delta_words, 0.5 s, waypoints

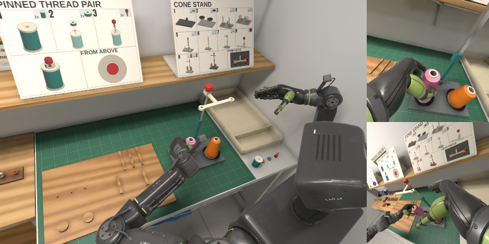R 396 499 657, -83 42 -38, -42 0 91, 96, tips 15 -12 123, 21 106 124, 4 106 125, -13 107 122, -28 104 102. L 124 737 602, 50 67 55, 74 1 -68, 29, tips 16 -15 124, 16 -72 126, 7 -45 63, -10 -43 56, -22 -41 51. Base. Camera 1681, 10 70 71, 99 -14 0

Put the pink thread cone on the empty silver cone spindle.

R right 0t500500500i500500500m500500500r500500500l500500500 L down 39 tipaway 0 close 15t502478496i502521495m500500500r500500500l500500500 B500500500
